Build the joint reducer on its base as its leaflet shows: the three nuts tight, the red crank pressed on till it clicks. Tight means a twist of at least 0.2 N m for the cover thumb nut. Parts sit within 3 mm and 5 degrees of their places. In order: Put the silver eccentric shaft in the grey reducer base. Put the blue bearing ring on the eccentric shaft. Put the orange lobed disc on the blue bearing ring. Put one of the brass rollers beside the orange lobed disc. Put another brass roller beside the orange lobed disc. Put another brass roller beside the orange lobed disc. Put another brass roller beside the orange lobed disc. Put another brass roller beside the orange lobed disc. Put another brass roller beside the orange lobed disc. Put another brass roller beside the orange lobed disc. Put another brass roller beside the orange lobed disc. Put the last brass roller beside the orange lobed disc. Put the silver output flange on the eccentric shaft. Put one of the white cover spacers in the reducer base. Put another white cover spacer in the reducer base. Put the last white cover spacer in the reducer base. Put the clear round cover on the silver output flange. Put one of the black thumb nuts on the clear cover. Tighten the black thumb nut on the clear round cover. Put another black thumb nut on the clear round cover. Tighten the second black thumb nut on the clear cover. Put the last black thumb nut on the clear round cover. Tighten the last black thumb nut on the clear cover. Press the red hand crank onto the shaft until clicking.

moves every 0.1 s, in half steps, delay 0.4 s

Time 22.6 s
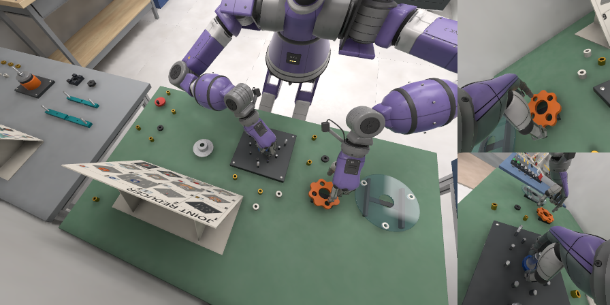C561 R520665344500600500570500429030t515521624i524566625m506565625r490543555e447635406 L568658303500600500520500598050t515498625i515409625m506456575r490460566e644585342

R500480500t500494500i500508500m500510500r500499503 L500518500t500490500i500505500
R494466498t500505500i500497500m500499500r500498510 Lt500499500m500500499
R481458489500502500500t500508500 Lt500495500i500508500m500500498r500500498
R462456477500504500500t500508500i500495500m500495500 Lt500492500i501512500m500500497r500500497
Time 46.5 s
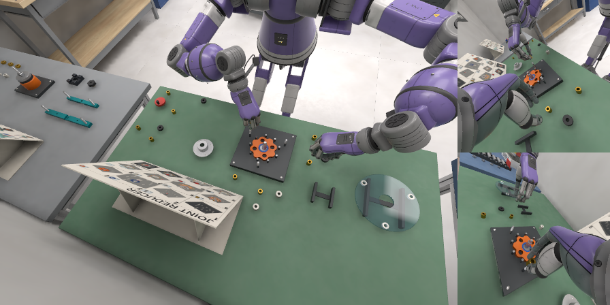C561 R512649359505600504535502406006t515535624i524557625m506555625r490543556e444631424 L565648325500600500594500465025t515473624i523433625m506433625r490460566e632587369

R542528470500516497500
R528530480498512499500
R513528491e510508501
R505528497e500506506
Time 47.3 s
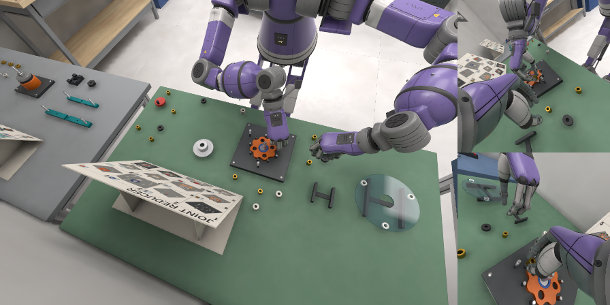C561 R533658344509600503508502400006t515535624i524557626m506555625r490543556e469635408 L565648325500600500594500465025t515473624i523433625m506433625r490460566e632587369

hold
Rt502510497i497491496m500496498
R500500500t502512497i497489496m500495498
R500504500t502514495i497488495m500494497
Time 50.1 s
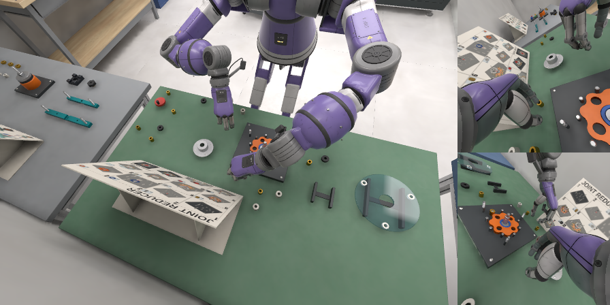C561 R486654367500600502508502400025t515527624i524567626m506567625r490540566e435630438 L500660316500600500600500497025t515473624i523433625m506433625r490460566e582592355

R403512548
R403512548 L500500500
R400510548499500502500
R404510547
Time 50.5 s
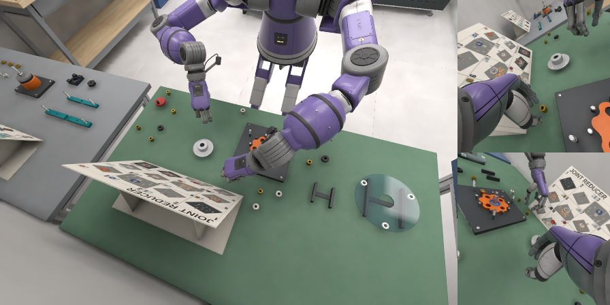C561 R465656378500600502508502400025t515527624i524567626m506567625r490540566e425622461 L496661315500600500600500499025t515473624i523433625m506433625r490460566e576594355

R408510545
R418508540
R433506532498500499500
R448508526
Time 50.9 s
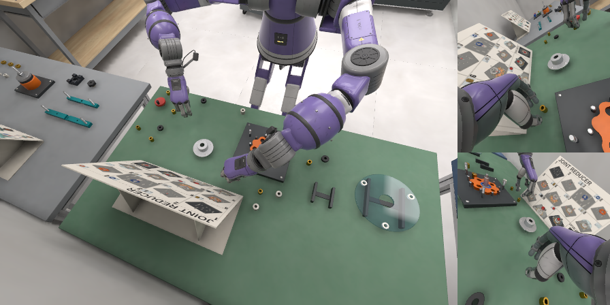C561 R444658388500600501508501400025t515527624i524567626m506567625r490540566e420604481 L496661315500600500600500499025t515473624i523433625m506433625r490460566e576594355

R462506520
R478502513
R493500505
hold
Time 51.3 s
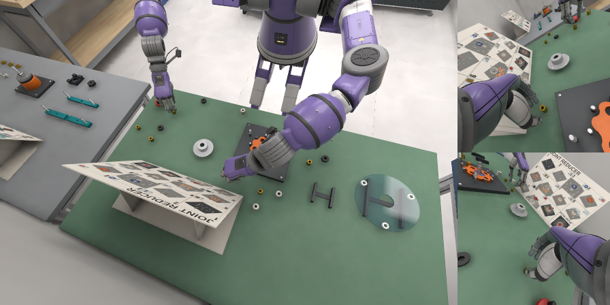C561 R429660395500600500508500400025t515527624i524567626m506567625r490540566e421588489 L496661315500600500600500499025t515473624i523433625m506433625r490460566e576594355

hold
L489514509
L483528517t500497500i500502500m500503500
L487540515t500495500i500505500m500505500
L496538505t500495500
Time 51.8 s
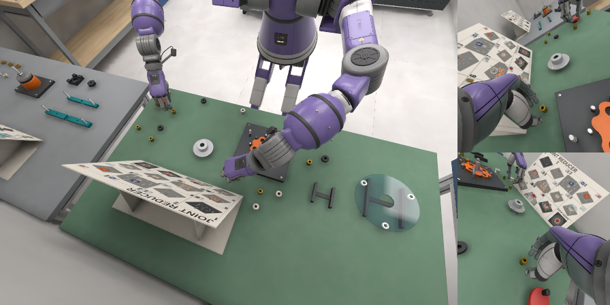C561 R424660398500600500508500400025t515527624i524567626m506567625r490540566e422585491 L496661315500600500600500499025t515473624i523433625m506433625r490460566e576594355

L500524500t500495500i500505500m500505500
Lt500496500i500505500m500505500
L500500500t500496500i500505500m500505500
Li500505500m500503500
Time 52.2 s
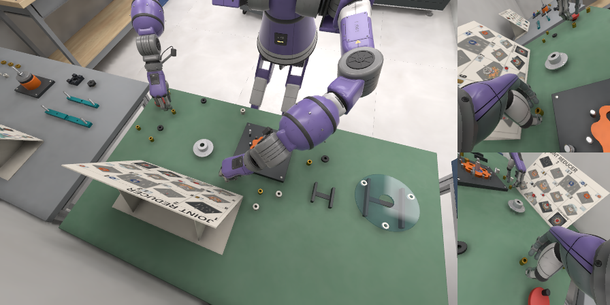C561 R424660398500600500508500400025t515527624i524567626m506567625r490540566e422585491 L494664317500600500600500499023t515472624i523434625m506435625r490460566e575597356

Lt499500500m500500499
Lt500493498i499503499m500503498r500500499
Lt501486495i499505497m500506497r500500497
Li499504498
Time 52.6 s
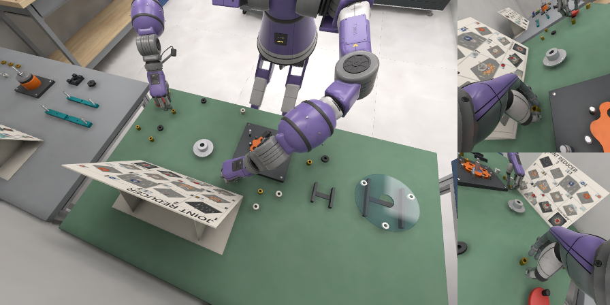C561 R424660398500600500508500400025t515527624i524567626m506567625r490540566e422585491 L494669318500600500600500499011t515467625i524441626m506441626r490460566e574599356

Li499505498m500506498r500500497
Lt501489497i499506498r500500497
L500496500i499507498m499507498
L502480504t501488496m499507497r500500497
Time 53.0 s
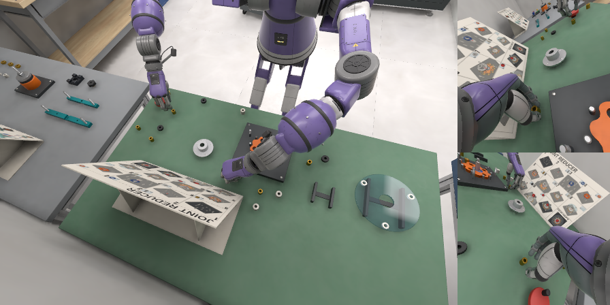C561 R424660398500600500508500400025t515527624i524567626m506567625r490540566e422585491 L494669318500600500600500499009t515466624i524443625m506442625r490460565e574599356

L507462514500496500500r500500497e524460494
L518454534502488501500i498507497e549438492
R500500500 L528454559503480503500t502486495i498508497m500506497r500499497e565420495
L537460577505476504500t502485495i498509497m500507497e565406504
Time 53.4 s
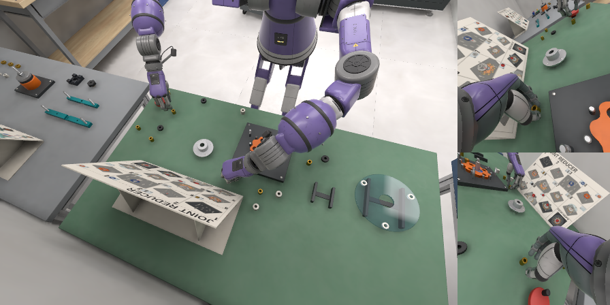C561 R424660398500600500508500400025t515527624i524567626m506567625r490540566e422585491 L494669318500600500600500499008t515465624i524442625m506442625r490460561e574599356

L542464586507474504500t502484495i498509497e553402512
L540478582507474504500r500499499e537412519
L534486574505476504500r500498499e519420521
L530502563506480502500e510450516
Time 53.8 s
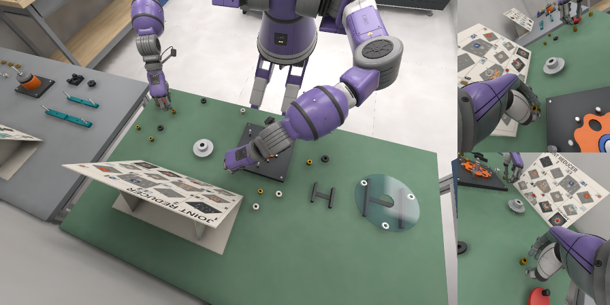C561 R424661398500600500508500400025t515527624i524567626m506567625r490540566e422585490 L497660325499600501600501508007t515465624i524442625m506443625r490460558e584586355

L522508551506486502500e526496504
L514520533504490501500
L505526512
L500528503
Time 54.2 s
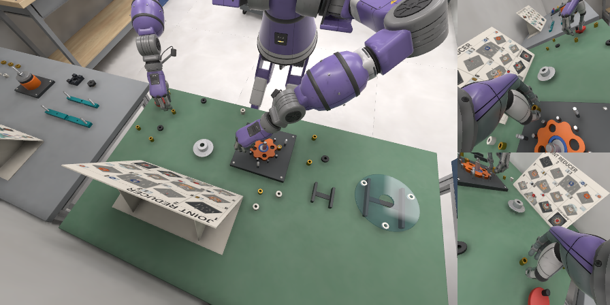C561 R424661398500600500508500400025t515527624i524567626m506567625r490540566e422585490 L505655341496600503596503526007t516464624i524442626m506443625r490458556e592567358

L500528500e507534492
L500520500e508530494
hold
hold
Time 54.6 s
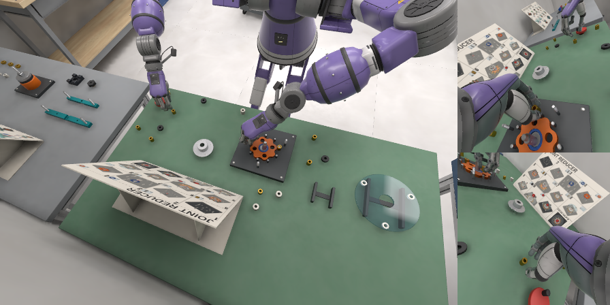C561 R424660398500600500508500400025t515527624i524567626m506567625r490540566e422585490 L508658349494600505594504533007t516464624i524442626m506443625r490457556e596570358

Lt502484494i497510496
hold
L501506498
L501506496e504510498
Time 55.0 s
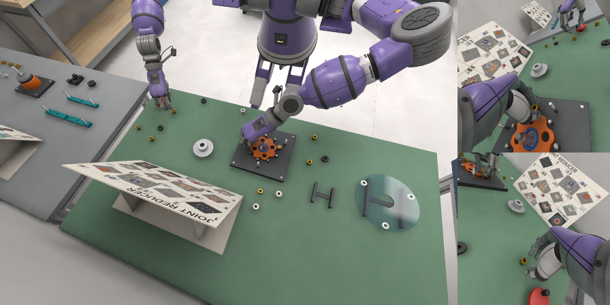C561 R424660398500600500508500400025t515527624i524567626m506567625r490540566e422585491 L508661349494600505594504533006t516464624i524442626m506443625r490457556e597574357

L501506496e506514500
L504500498e511516499
L504498501
L503500505
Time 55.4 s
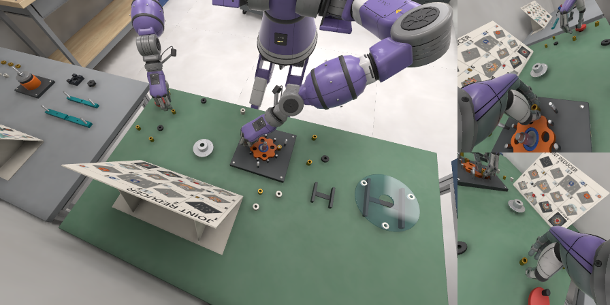C561 R424660398500600500508500400025t515527624i524567626m506567625r490540566e422585490 L508661349494600505594504533007t516464624i524442626m506443625r490457556e597575357

L500500506
L498500506
L496500505
L496500502
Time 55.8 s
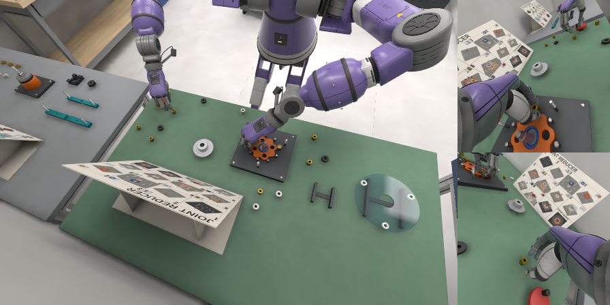C561 R424660398500600500508500400025t515527624i524567626m506567625r490540566e422585490 L509662348494600505594504533006t516464624i524441626m506443625r490457556e599577357

hold
L500500500
hold
hold
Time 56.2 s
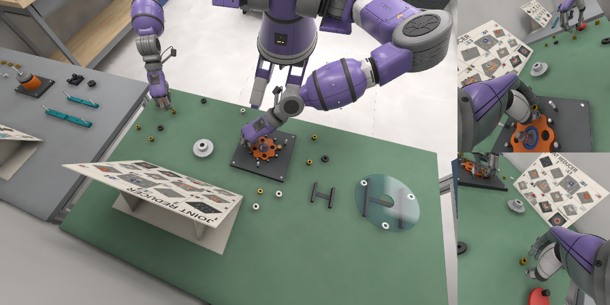C561 R424660397500600500508500400025t515527624i524567626m506567625r490540566e422585490 L509662349494600505594504534007t516464624i524441626m506443625r490457556e599578357

L499502502500500497500t501485495i498512496
R501502498 L499506502498500496500t501489496i498509497m500505498
R509516492e497504500 L497508503496500489500t500496499i499503499m500502499e484506497
R516530487t500503500i500496499m500497500e495536490 L495508503493500483500t501500500i500499500m500499500e479508497
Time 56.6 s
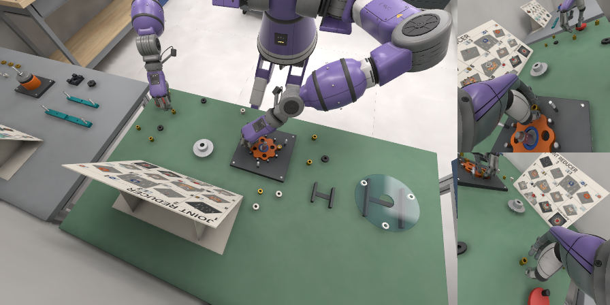C561 R424660398500600500508500400025t515527624i524567626m506567625r490540566e422585490 L508662348494600505594504533007t516464624i524441626m506443625r490457556e599578357

R513538491t500505500i500493499m500495500 L496506502495500488500t501501500i500498500e481506497
R504532493i500494500 Lt501502500i500498500m500498500
R502526501t500504500i500496500m500495500 L502500501t501502500i500497500m500497500
R502510501t500504500i500496500m500495500 L502496501t500505500i500495500m500493500r500501502
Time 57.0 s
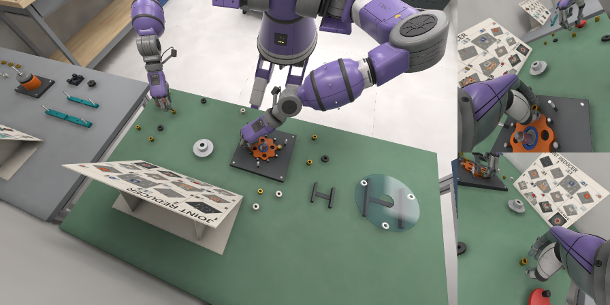C561 R425661397500600500508500400025t515527624i524567626m506567625r490540566e421586490 L508663349498600504594500533007t515465624i524442626m506443625r490457556e597578356

Rt500504500i500495500m500495500 L502478501t500506500m500493500r500501505
R500500500t500504500i500495500m500495500 L507462501t500503500i500499500m500497500r500503506
Rt500501500i499499500m500499500 L530454502t500503500i500497500m500497500r500502506
Rt501508498i499498499m500497498r500500499 L556456506i500498500r500501505
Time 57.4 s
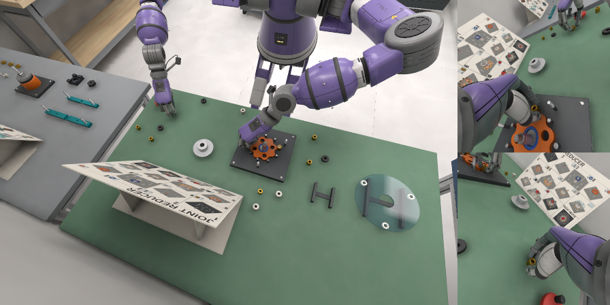C561 R427668396500600500508500400014t515532624i524560625m506562625r490540566e421592488 L508663349504600502594496533012t515467624i524439626m506440625r490457556e595578356

Rt501515495i498495498m500494497r500500497 L581464507r500500504e593498525
Rt502518493i498493497m500492496 L596476509499500502500
Rt501516494r500500497 L606492509e618526544
Rt501516495i498491497m499490496r500500497 L607506511e613534553
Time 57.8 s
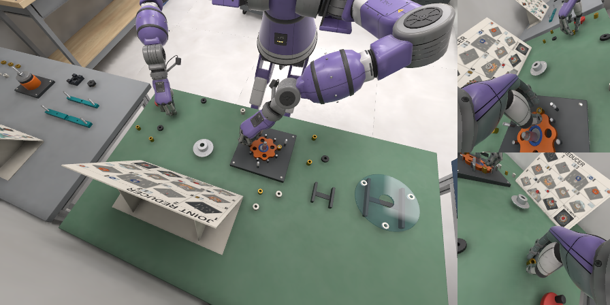C561 R427668396500600500508500400009t515533625i525557626m506558626r490540566e421592488 L509658349503600501594496533021t515471624i524436626m506435625r490459561e599574357

Rt501516495 L607516511502500501500e612548563
Rr500500497 L608520509e605550575
L604522508500500500500e589546580
Rm500491496r500501497 L600528510500500500500e580544585
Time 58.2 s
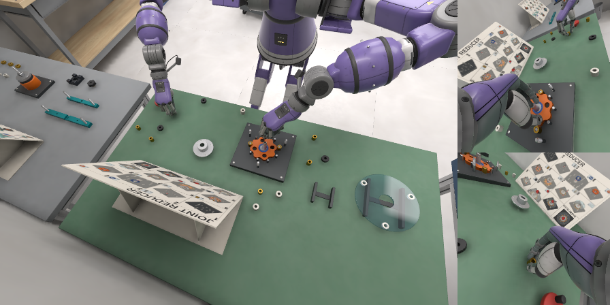C561 R427668396500600500508500400007t516536624i524557625m507558625r490541563e421592488 L527651351502600500594498534025t515473624i524433626m506433625r490460566e622576365

L586526508
L576524507500500500500
Rt500517494i499492497r500501498 L557518504
L543514503500500500500
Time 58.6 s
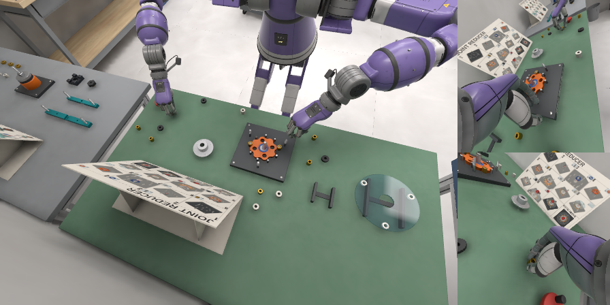C561 R427669396500600500508500400007t516536624i523557625m506557626r490541559e421592488 L553655353501600500594499534025t515473624i524433626m506433625r490460566e644586381

L523508501
hold
hold
hold
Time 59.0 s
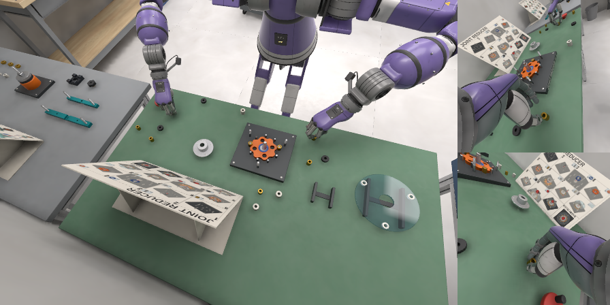C561 R427668396500600500508500400007t516535624i524557625m506557626r490542557e421592488 L569660355500600500594500534025t515473624i524433626m506433625r490460566e655592395

R507480498
R518462492
R541458480503500500500
R567464468
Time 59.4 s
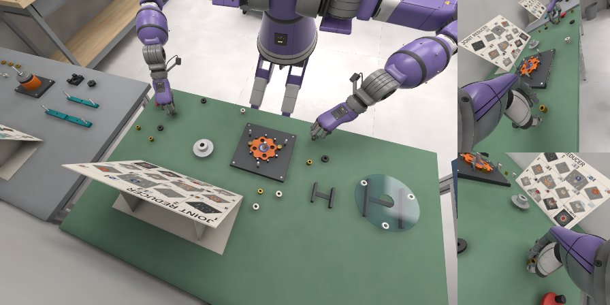C561 R427669396500600500508500400006t515536624i524556625m506558626r490542556e421592488 L572661355500600500594500534025t515473624i524433626m506433625r490460566e656593398

R585474460506500500500
R596478453506500500500
R600482452506500500500e503592426
R604484450e512586407
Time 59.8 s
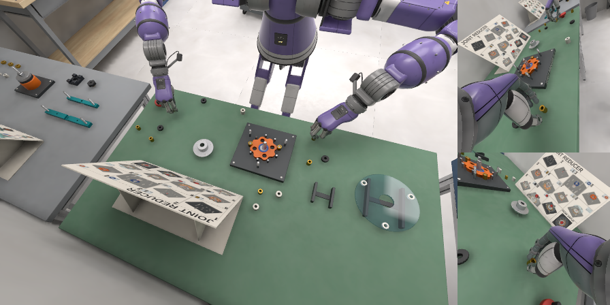C561 R431662394500600500508500400006t515536624i524556625m506558626r490542556e421592488 L572661355500600500594500534025t515473624i524433626m506433625r490460566e656592398

R603486451504500498500
R604486450506500500500
R600486452506500500500
R602486453
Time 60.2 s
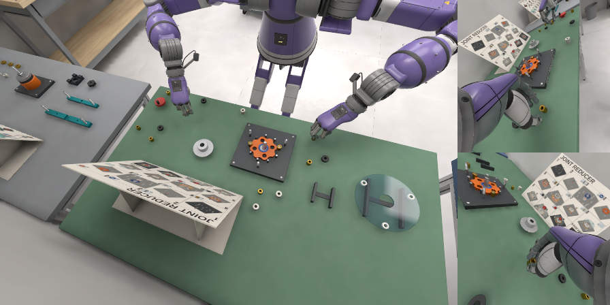C561 R451658385501600504508504400006t515536624i524556625m506558626r490542556e421609476 L572661355500600500594500534025t515473624i524433626m506433625r490460566e656592398

R603486451504500501500
R603486451506500500500
R603486451506500500500
R600488455504500498500
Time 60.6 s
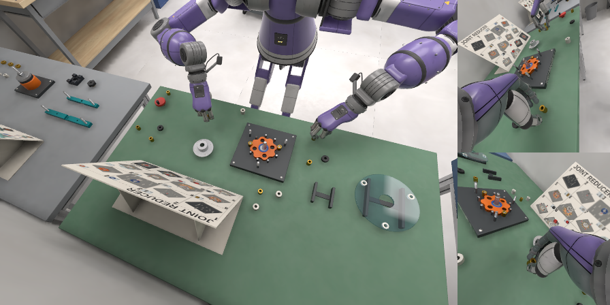C561 R472654374501600508508508401006t515536624i524556625m506558626r490542556e427624454 L572661355501600500594500534025t515473624i524433626m506433625r490460566e656592398

R593496456503500500500e566500417
R584504461503500500500e563498433
R562518471e548504460
R537530482501500498500
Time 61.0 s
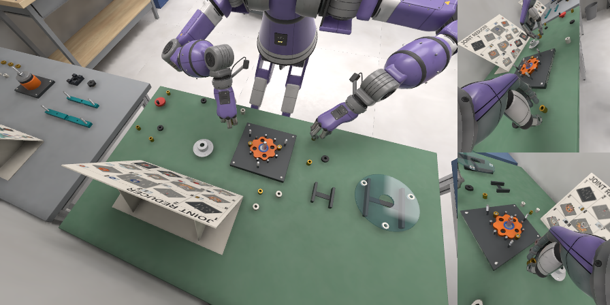C561 R492652365501599511508511401006t515536624i524556625m506558626r490542556e440630429 L572661355501600500594499534025t515473624i524433626m506433625r490460566e656592398

R518536492
R507532498
R501530498
R500526500
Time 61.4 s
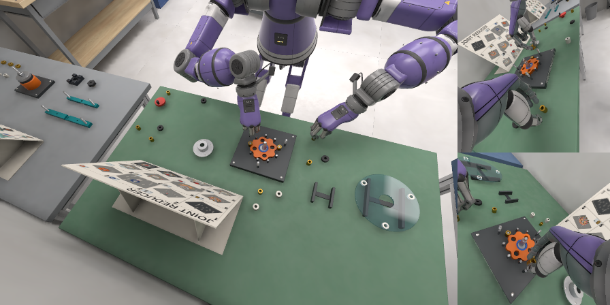C561 R512652356501599514507514401006t515536624i524556625m506558626r490542556e453630415 L572661355500600500594500534025t515473624i524433626m506433625r490460566e656592398

R499518502
hold
hold
hold
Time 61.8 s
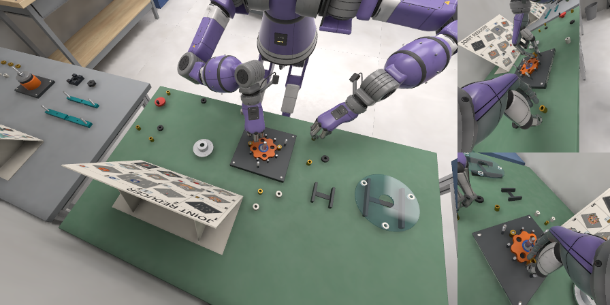C561 R514659355502599515507515401006t515536624i524556625m506558626r490542556e455634416 L572661355500600500594500534025t515473624i524433626m506433625r490460566e656592398

R500502500497500500500
R500506500494500500500t501512496i499495498m500492496r500501500 L497502500
R500506503489498504500t500504499i500498500m500497499r500501500 L488514505
R502506504483498504500t500499500i500501500m500501500r500499500 L481528510t500497500i500504500m500503500
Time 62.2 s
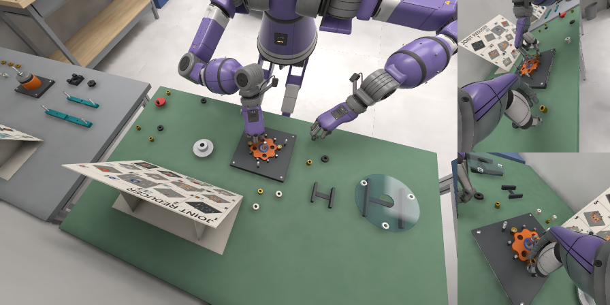C561 R514662355502599514507514401006t515536624i524556625m506558626r490542556e455635417 L572661355500600500594500534025t515473624i524433626m506433625r490460566e656592398

R502504504487500502500t500499500i500502500m500502500r500499500 L485536508t500495500i500506500m500505500
Rt500499500i500502500m500502500 L495538503i500506500
R500498500t500499500i500503500m500503500 L500524500t500496500i500506500m500505500
R498494499t500495500i500507500m500506500r500500502 Lt500496500i500506500m500505500
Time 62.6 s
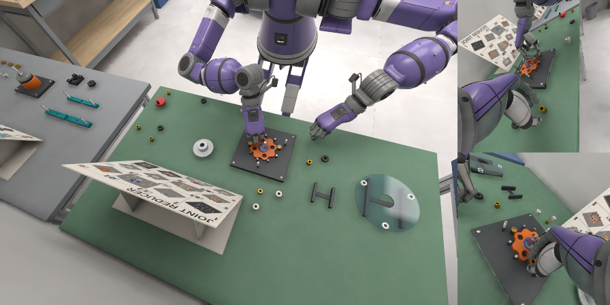C561 R514662355501599510508510401007t515535624i524556625m506558626r490543556e454635418 L571662355500600500594500534025t515473624i524433626m506433625r490460566e656592397

R498478499i499507500m500506500r500499505 Li500506500m500505500
R494462500t500499500i499502500m500501500r500498506 Lt500498500i500507499m500505500
R476454503t500497500i499503500m500503500r500498506 Lt500497499i499503499m500501499
R452458503500498500500r500499505 Lt501489497i499504498m500503498r500500498
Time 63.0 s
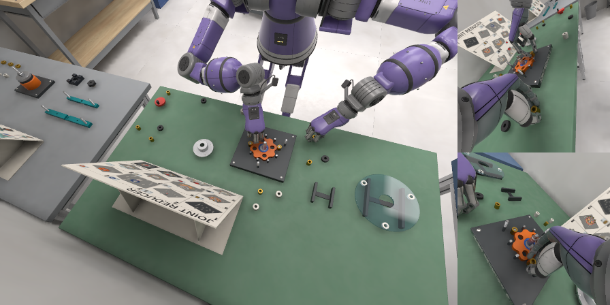C561 R514663356500600505508505400011t515533625i525558625m506560626r490542556e454637420 L569668356500600500594499534015t515469624i524439626m506437625r490460566e654593393

R422474504i500503500 Lt501486495i498504498m500504497r500500497
R403490506497498500500r500500502e433478556 Lt501488496
R394502509497498500500 Lt501489497i499506498m500507498r500500497
R394506509 Lm500507497r500500497
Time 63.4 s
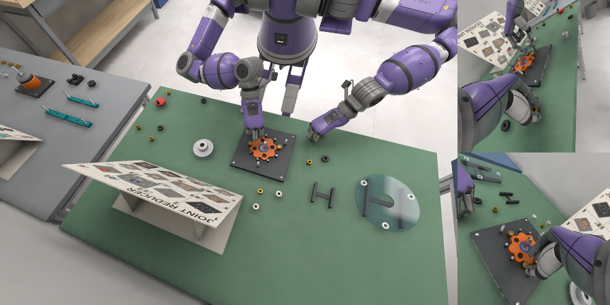C561 R512656356500600504508504400020t515529625i524564625m506565626r490540562e452634419 L569669356500600500594500534009t515468625i524446626m506442626r490460566e654593393

R393510508500498500500
R394510506500496500500 Lr500500497
R394510506
R393510508498498499500 Lt502488496i498505498r500499497
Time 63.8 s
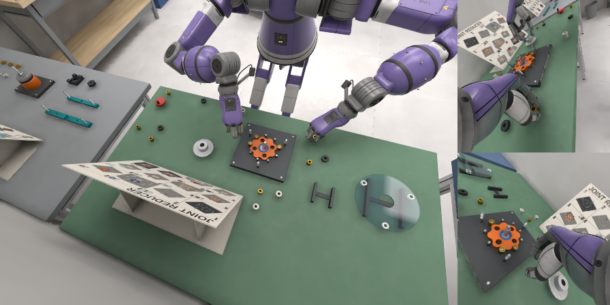C561 R493653357499600503509503400025t515527625i524567625m506567626r490540565e440629429 L569669356500600500594500534007t515465624i524445626m506441625r490460563e654593393

R393510508
R393510508497498500500 Lt502487496i498506498r500499498
R391508506 Lm500507497r500499499
R394508506500498500500 Lr500499499
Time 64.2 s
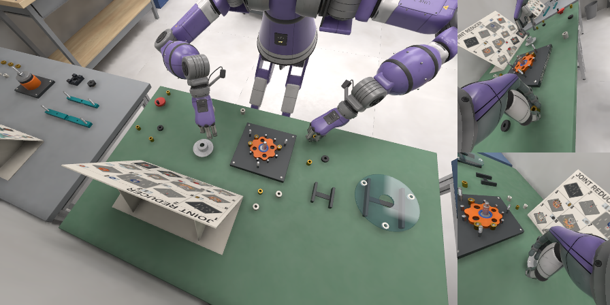C561 R473654358499600503511503401026t515527625i524567625m506567626r490540565e430625443 L569669356500600500594500534007t515465624i524446625m506442625r490460559e654593393

R393508508500498500500e486476525 Lr500499499
R393510508499498502500e489478519
R396510508497498500500
R401508507
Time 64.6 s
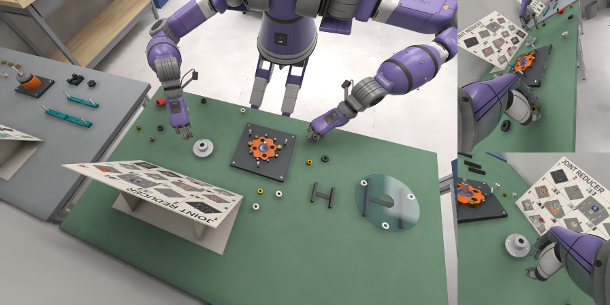C561 R448657360500600501513501401026t515527625i524567625m506567626r490540565e425620454 L569669356500600500594500534007t515465624i524445626m506442625r490458557e654593393

R411508508499498502500
R424508505
R445506503500498500500
R459502502
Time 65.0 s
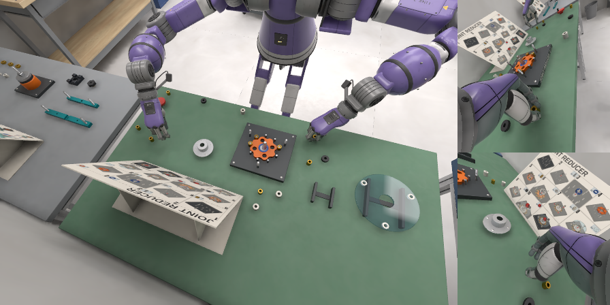C561 R425659361500600501515501401026t515527625i524567625m506567626r490540565e423617458 L569669356500600500594500534007t515465624i524445626m507442625r490457556e654593393

R477502502
hold
hold
hold
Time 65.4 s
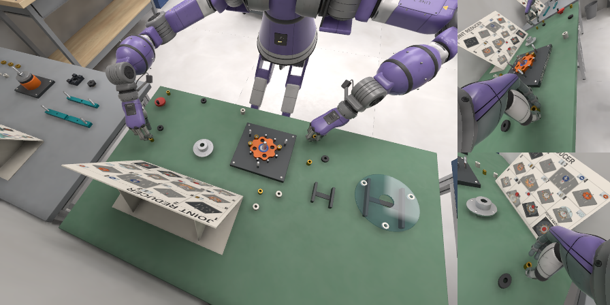C561 R409660362500600500516500401026t515527625i524567625m506567626r490540565e423616456 L569669356500600500594500534007t515465624i524445626m507442625r490457556e654593393

L494480498
L485460493
L462450483497500500500
L436452476
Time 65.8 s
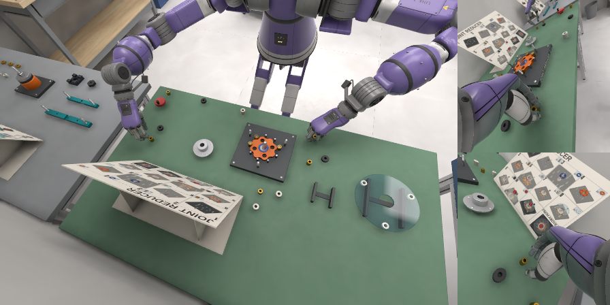C561 R406660363500600500516500401026t515527625i524567625m506567626r490540565e423616455 L569669356500600500594500534007t515465624i524445626m507442625r490457556e654593393

L415454466497500497500
L404458462495500496500
L402470460494500498500
L398478459494500498500t502486496
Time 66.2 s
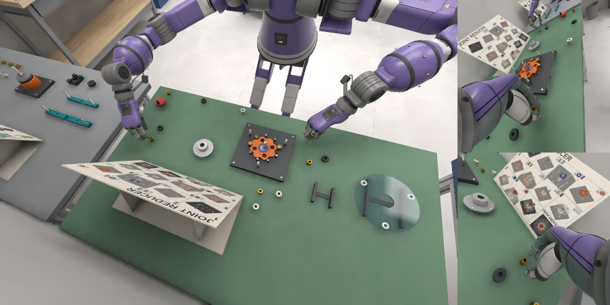C561 R406660363500600500516500401026t515527625i524567625m506567626r490540565e423616455 L564661354500600499594500534007t515465624i524445626m507442625r490457556e653591391

L395486459494500498500t502484494i498507497m499508496
L395494459494500498500t502483494i498508497m499509496
L404502462e402494452
L414510465496500499500t502484494e412494464
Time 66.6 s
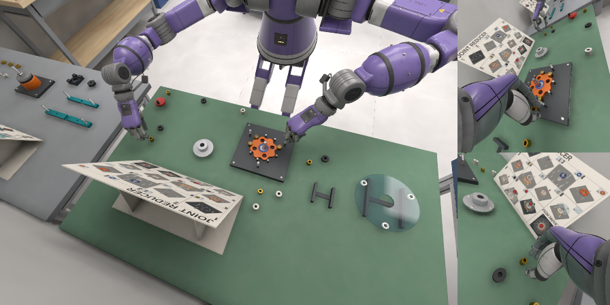C561 R406660363500600500516500401026t515527625i524567625m506567626r490540565e423616455 L543653346503600496594499534007t515465624i524445626m507442625r490457556e638586374

L433518471496500499500
L452524479
L475530486497500500500
L494530495
